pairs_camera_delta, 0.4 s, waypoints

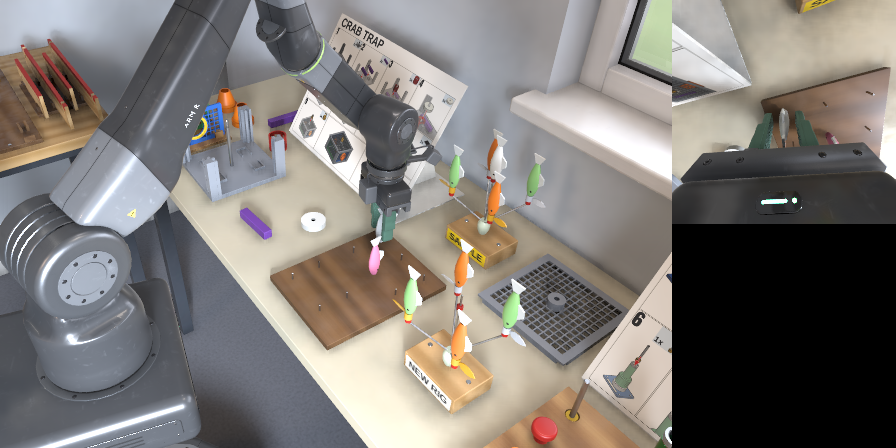R 86 7 1148, -1 77 64, 39 59 -71, 32. Base. Camera 1548, 1 -77 -64

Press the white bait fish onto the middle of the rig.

position x=+0 y=+3 z=+2 | base forward=+0 left=+0 turn_left=+0.0
